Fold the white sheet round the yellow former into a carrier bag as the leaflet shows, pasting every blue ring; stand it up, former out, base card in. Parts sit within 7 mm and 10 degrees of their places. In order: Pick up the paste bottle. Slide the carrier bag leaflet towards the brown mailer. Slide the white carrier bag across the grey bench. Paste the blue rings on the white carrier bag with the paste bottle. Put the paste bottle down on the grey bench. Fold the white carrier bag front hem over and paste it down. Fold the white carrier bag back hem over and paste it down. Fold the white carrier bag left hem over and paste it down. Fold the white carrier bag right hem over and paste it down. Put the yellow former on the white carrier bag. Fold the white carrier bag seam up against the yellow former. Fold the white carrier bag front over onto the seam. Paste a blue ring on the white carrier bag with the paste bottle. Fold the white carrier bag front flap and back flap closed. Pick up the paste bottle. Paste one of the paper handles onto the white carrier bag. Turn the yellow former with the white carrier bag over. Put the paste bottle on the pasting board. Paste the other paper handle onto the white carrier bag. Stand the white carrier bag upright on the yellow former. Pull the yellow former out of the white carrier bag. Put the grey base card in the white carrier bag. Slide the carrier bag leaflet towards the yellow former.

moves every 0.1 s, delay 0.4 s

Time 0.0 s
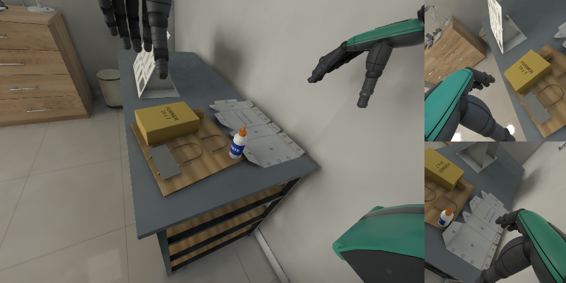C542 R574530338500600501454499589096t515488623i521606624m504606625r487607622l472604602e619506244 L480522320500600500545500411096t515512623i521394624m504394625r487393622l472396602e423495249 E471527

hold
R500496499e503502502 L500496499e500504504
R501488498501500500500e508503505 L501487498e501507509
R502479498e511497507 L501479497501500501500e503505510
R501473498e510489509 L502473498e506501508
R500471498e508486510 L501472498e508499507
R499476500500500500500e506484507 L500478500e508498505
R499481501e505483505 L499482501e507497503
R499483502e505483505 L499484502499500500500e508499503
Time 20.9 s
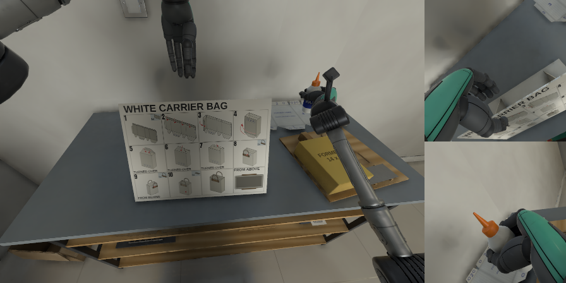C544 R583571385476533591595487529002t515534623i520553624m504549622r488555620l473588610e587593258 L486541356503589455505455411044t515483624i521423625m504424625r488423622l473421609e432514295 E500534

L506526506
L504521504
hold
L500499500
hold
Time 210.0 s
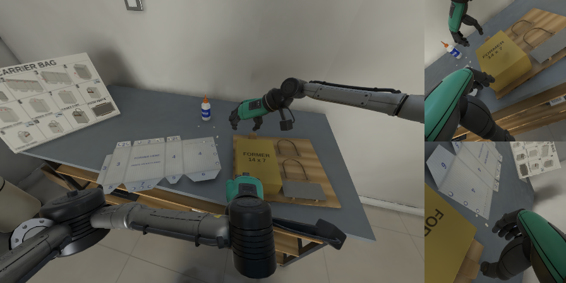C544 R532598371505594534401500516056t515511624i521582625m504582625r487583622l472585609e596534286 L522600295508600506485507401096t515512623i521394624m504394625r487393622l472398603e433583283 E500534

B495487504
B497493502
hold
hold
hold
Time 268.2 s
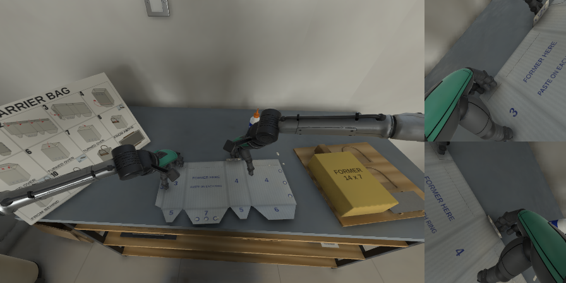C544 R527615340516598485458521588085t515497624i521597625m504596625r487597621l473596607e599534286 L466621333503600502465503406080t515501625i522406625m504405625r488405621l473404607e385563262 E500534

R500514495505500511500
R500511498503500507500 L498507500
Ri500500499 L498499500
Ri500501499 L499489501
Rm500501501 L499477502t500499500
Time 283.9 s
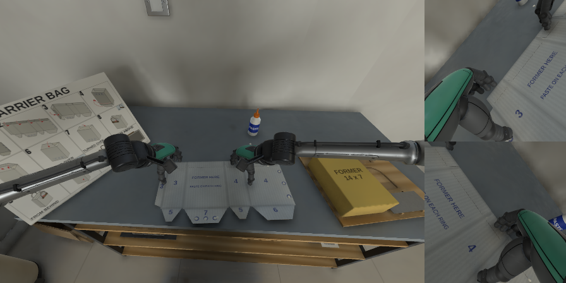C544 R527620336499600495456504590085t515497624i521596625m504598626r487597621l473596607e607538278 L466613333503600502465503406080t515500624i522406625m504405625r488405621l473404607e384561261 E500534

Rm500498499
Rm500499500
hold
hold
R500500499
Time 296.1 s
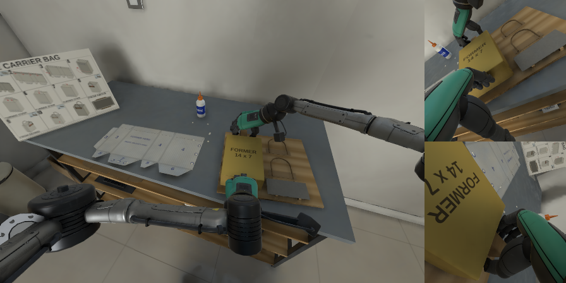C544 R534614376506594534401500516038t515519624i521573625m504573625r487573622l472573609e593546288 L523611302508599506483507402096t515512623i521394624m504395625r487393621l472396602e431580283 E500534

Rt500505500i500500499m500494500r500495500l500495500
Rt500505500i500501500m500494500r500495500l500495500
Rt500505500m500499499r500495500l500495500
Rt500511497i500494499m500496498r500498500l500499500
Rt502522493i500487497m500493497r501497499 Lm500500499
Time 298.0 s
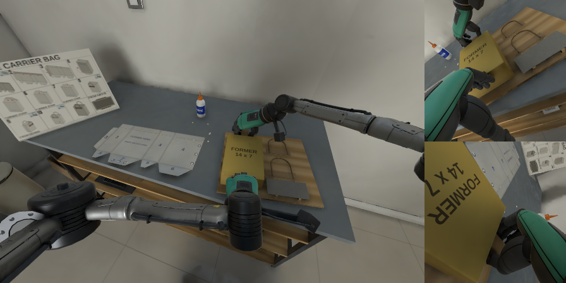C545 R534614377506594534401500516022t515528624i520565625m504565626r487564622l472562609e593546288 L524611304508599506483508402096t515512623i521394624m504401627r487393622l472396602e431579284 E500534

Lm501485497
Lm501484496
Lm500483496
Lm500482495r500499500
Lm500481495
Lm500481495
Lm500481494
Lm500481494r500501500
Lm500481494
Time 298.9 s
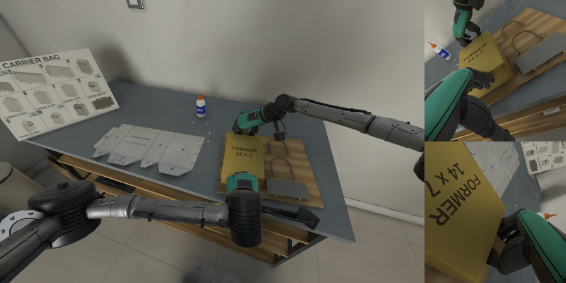C545 R534613377506594534401500516022t514528624i520565625m504565626r487564622l472562609e593546288 L524611304508599506483508402096t515512623i521394624m504397627r488393622l472396602e431579284 E500534

Lm500481494
Lm500481493
Lm500480493
hold
hold
hold
Rt505530489i500486496r501493497
Lm500480493
hold
hold
hold
hold
Rt506530488r501494498
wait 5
Lm500480493
R497496497 L499495507
R495483504499500500500e496489504 L496482514
R493472515e487486509 L493471525
R490475529500501500500 L489475538500501500500
R488486534500502500500 L487486544500502500500
R490495521t504530488i500485495m500490496r501495498 L490494532
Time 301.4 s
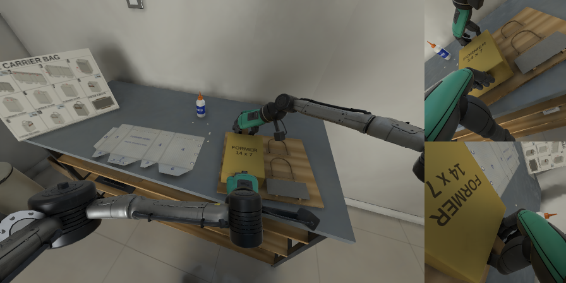C545 R534613378506594534401500517022t514528624i520565625m504565626r487564622l472562609e592545289 L524610305508599506483507402096t515512623i521394624m504394626r488394622l472396602e431578285 E500534

R494498505 Lm500482493
L500498506
Lm500483494
hold
R497499496
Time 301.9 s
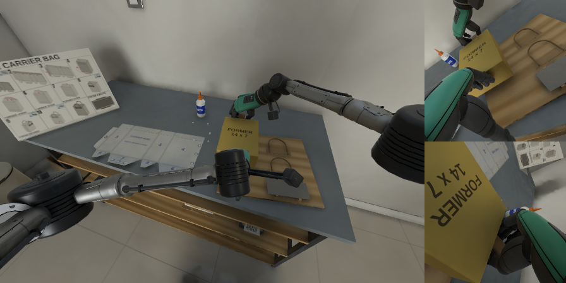C545 R531605391507594534402500519022t513528624i520565625m504565626r487565622l472562609e578545295 L520602318509599506481507402096t515512623i521394624m504393625r488394622l472396602e427573286 E500534

Lm500483494
hold
B500501500
B501506500
B503514499
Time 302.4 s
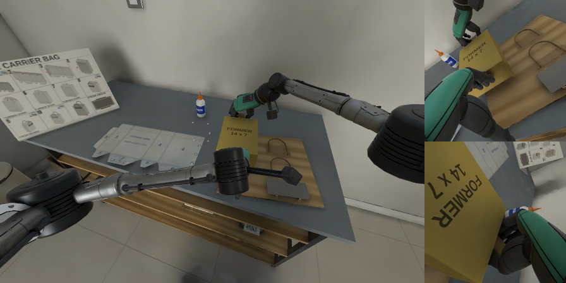C545 R531604391507594534402500519022t513528624i520565625m504565626r487565622l472562609e578545295 L520602319509599506481508402096t515512623i521394624m504393625r488394622l472396602e427573287 E500534

Lm500484494 B506523498
Lm500484495 B508532498
B509540497
B511548497
B512554496
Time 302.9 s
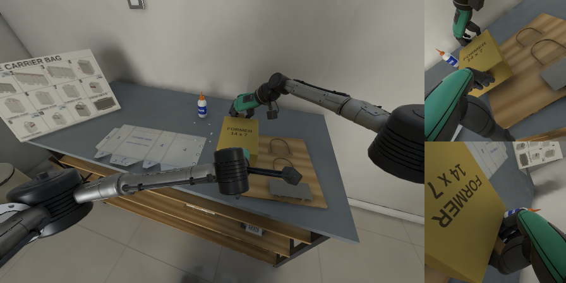C545 R531604392507594535402500519022t513528624i520565625m504565626r487565622l472562609e579545295 L520602319508599506481508402096t515512623i521394624m504393625r488394622l472396602e428573286 E500534

B514559496
B515564496
Lm500484494 B516567495
B516569495
B516569495
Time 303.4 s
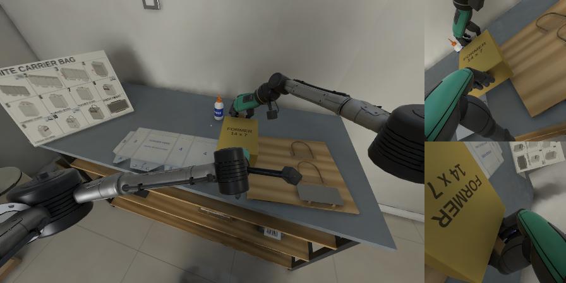C545 R531604391507594534402500519022t513528624i520565625m504565626r487565622l472562609e577545295 L520602319508599506481508402096t515512623i521394624m504393626r488394622l472396602e426573287 E500534

B516569495
Rt507530488r500495498 B516567495
B515564496
B513560496
B512554496
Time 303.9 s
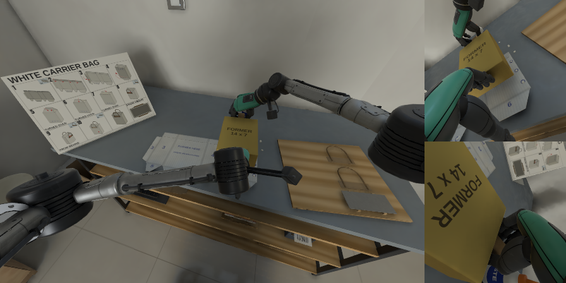C545 R531604391507594534402500519022t513528624i520565625m504565626r487565622l472562609e578545295 L520602319509599506481508402096t515512623i521394624m504394625r488394622l472396602e427573287 E500534

B511548497
B510540498
B508532498
B505524498
B503515499
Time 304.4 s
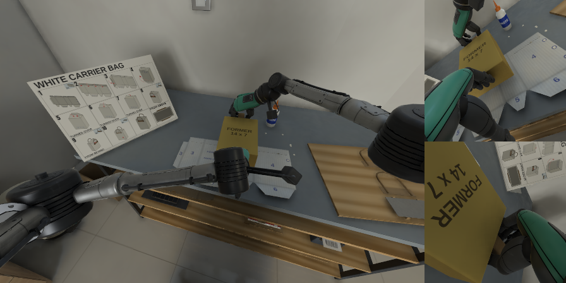C545 R531604391507594534402500519022t513528624i520565625m504565626r487565622l472562609e580545295 L520602319509599506481508402096t515512623i521394624m504394625r488394622l472396602e429573286 E500534

hold
hold
hold
Lm500482495
hold
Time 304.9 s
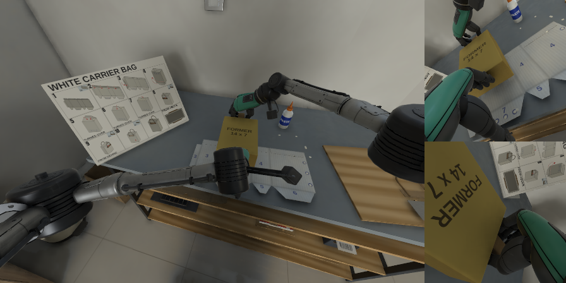C545 R531604391507594534402500519022t513528624i520565625m504565626r487565622l472562609e578544295 L520602319509599506481508402096t515512623i521394624m504394625r488394622l472396602e427573287 E500534

hold
hold
hold
Lm501484494
hold
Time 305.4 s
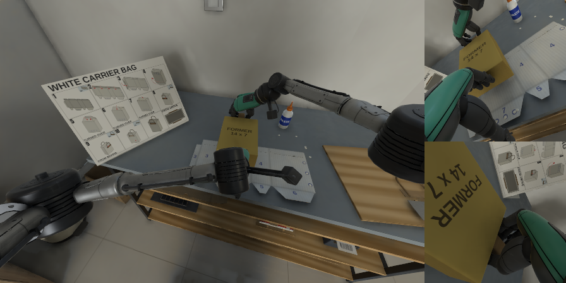C545 R531604391507594534402500519022t513528624i520565625m504565626r487565622l472562609e578545295 L520602319509599506481508402096t515512623i521394624m504393626r488394622l472396602e427573287 E500534

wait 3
Lm500483493
hold
hold
R494503493499499500500 L497503501m499483494
R490507489 L494507498500499500500
R488509487499498500500 L493509496m499483494
R489509488 L494508496500499500500m500482494
R492511491 L496511499
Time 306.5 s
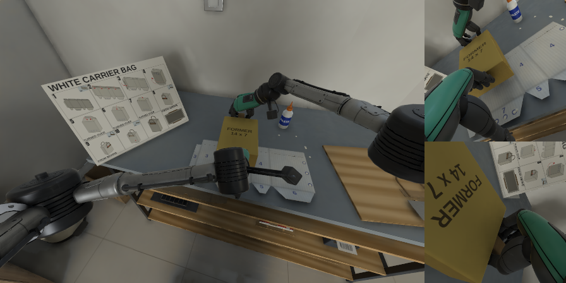C545 R530605391507594534402500518022t513528624i520565625m504565626r487565622l472562609e578545295 L519603318509599506482508402096t515512623i521394624m504395625r488394622l472396602e426574286 E500534

R496513494 L498514503
R497512495 L499513504
R497510495m501489496r501496499 L500509504m500482495
R497507495 L500507505
R497507495 L500506505
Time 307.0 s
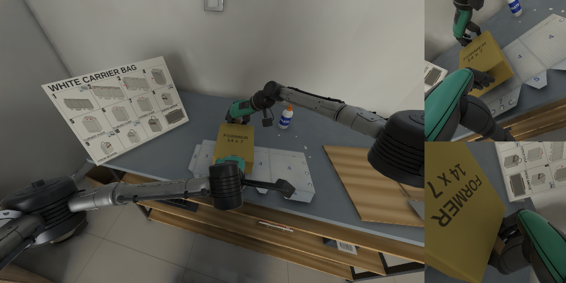C545 R528611388506594534402500517022t514528624i520565625m504565626r487565622l472562609e578547295 L517608315509599506483508402096t515512623i521394624m504395625r488394622l472396602e424577284 E500534

L499504505m501482494
hold
L499500505
hold
R497501496499499500500t505524492i500488496m500492496r500497499 L499499504
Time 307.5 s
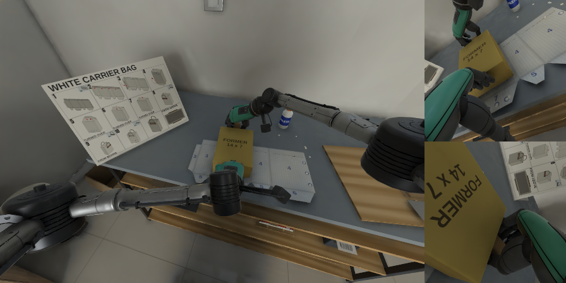C545 R528615388506594534402500517022t513528624i520565625m504565626r487565622l472562609e577550295 L517613315509599506483508402096t515512623i521394624m504394626r488394622l472396602e423578283 E500534

Rt502508498i500496499m500497499r500499500 L499499500
Rt500499500i500501500m500501500r500501500l500501500 L498499496
Rt500499500i500502500r500502500l500502500 L497499491m499486495e498499500
Rt501499500i500502500m500502500r500502500l500503500 L497497487m499491497e497498500
Rt501498500i500502500m500502500r500503500l500503500 L497487487m499498499
R500498500t501495500i500506500m500506500r500505500l500507500 L497476488m500508502
R501488501t501491500i501513500m500510500r500510500l500513500 L499469493m500513504
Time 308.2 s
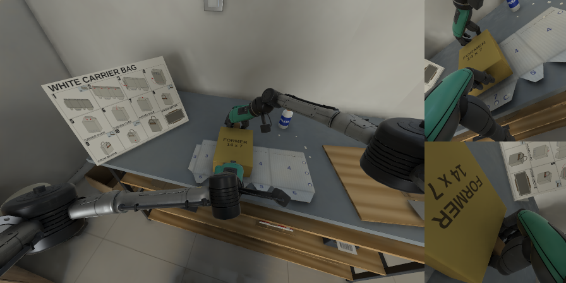C545 R527615387506594533401500517026t513526624i520567625m504567626r487567622l472563609e577550295 L517613313509599506483508402096t515512623i521394624m505382622r488394622l472396602e423578282 E500534

R501475503t501489500i501517500m500511499r501511500l500513500 L500468497m500512503
R501463501t501493500i501510500l501510500e508479501 L500479499m500507502
R500459498i500501500l501506500 L500492500m500503501
R500472497i500497500l500504500
R500489499i500497500
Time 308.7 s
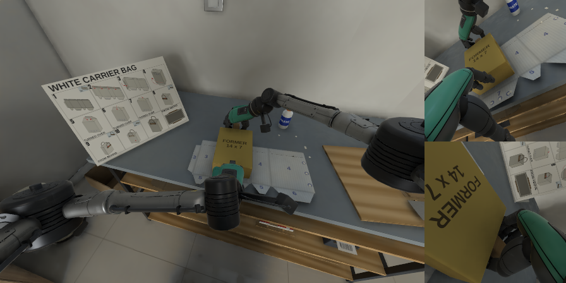C545 R527612387506594534401500517043t514519624i520577625m504575626r487575622l472574609e578548295 L516603308509599506483508402096t515512623i521394624m504388624r488394622l472396602e423576284 E500534

hold
hold
hold
hold
L500499499
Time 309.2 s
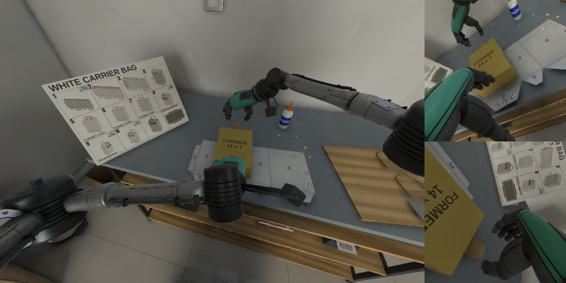C545 R527599387506594534401500517052t515513624i521581625m504580625r488580622l472583609e581541295 L516599308509599506483507402096t515512623i521394624m504393625r488394622l472396602e424575285 E500534

R499499499 L500499499
hold
hold
R500500500
hold
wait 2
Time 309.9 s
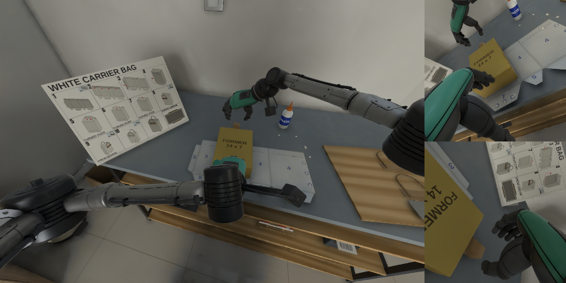C545 R527599387506594534401500517052t515513624i521581625m504580625r488581622l472583609e581541295 L516599308509599506483507402096t515512623i521394624m504393625r488394622l472396602e424575285 E500534

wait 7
R500501500 L500501500e500496501
Re496498499 Le498493498
Re493495498 Le497489494
Re491492497 Le497487492
R500500499e490493497 L499500498e497487492
R500500499e492495498 L500499499e498489494
R500500500e496497498 Le499493496
hold
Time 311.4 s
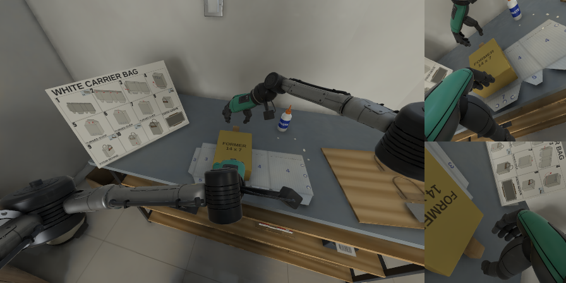C543 R527603389506594534401500517052t515513624i521581625m504580625r488581622l472583609e579544296 L516603310508599506483507402096t515512623i521394624m504393625r488394622l472396602e423576285 E500534

L499500500
hold
hold
hold
hold
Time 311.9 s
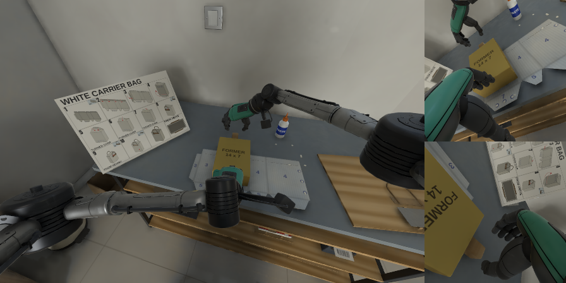C543 R527608391506594533401500517052t515513624i521581625m504580625r488581622l472583609e576546297 L515607312508599506483507402096t515512623i521394624m504393625r488394622l472396602e422577285 E500534

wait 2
Rt500499500i500501500
Rt500495501i499506501m500490496r500496498l500499500
Rt500486501i497515501m501474482r500480489l502485499
Rt500480499i495518499m502467464r502462468l506464486
Rt501481498i496517497m502476460r502467452l506460465
Rt500488498m501490471l504475456
Rm500499488l501493470
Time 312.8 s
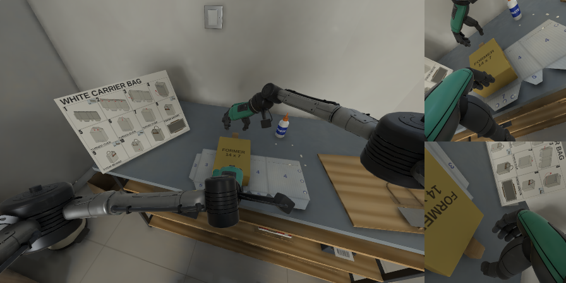C543 R527607391506594534401500517058t515503625i519592627m505560612r488565614l474572609e576546297 L516607312509599506483507402096t515512623i521394624m504393625r488394622l472396602e422577285 E500534

Rm500500495l500500486
Rm500500497r500500498
Rr500500498l500501497
Rr500500498
Rr500500498
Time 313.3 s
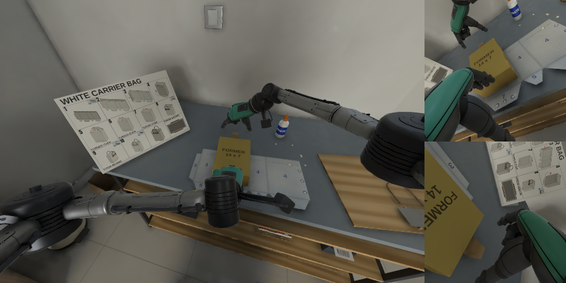C543 R527607391506594534401500517072t515488623i516605624m506544576r490539570l478538562e576546297 L516607312509599506483507402096t515512623i521394624m504393625r488394622l472396602e422577285 E500534

R500499499 L499500500500499500500
R505497492498507504500r500501499 L489502506500497498500
R513494484494516508500r500501499 L475504513501495494500
R517492478492521511500 L467505517501494492500
R517492476492522512500 L465505517501494492500
R517492476492522511500e535484480 L465505518501494492500e463492479
R517493476491522511500e531482480 L466506518502494492500e465490479
